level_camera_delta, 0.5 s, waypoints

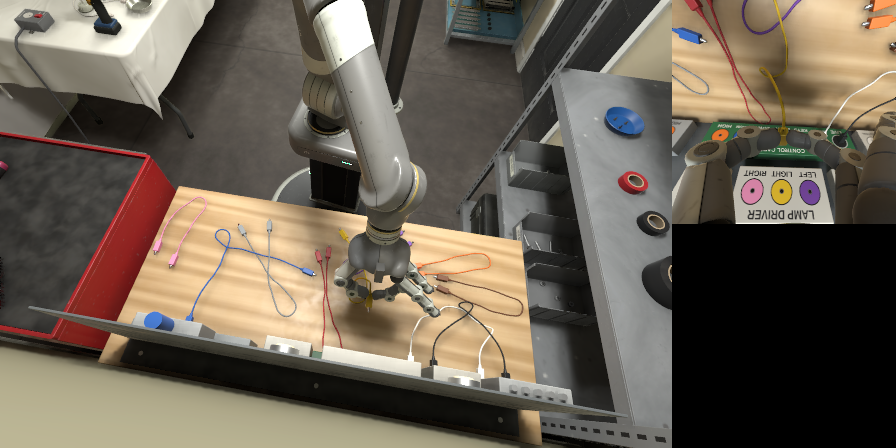R 95 685 183, -2 92 -38, 99 -2 -12, 6, tips 0 -16 157, 30 122 159, 0 13 160, -30 126 155. Base. Camera 1666, 3 89 46, 100 -3 0

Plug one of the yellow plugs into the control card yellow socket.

R496563443486501501494t500521486i500501499m500468475r500500500 B500500500
